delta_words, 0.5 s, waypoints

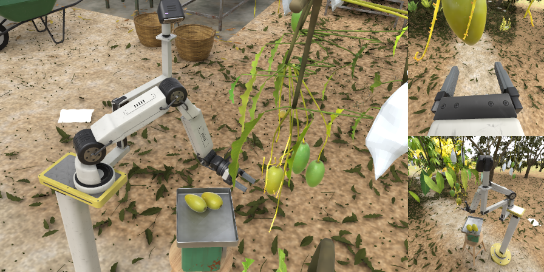R 197 999 1085, 80 22 -56, -51 -24 -82, 68. Camera 1618, 2 59 81, 100 -3 0

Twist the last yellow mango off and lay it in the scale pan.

R right 15 up 25 away 10 tipnear 1 ccw 1 tipright 8
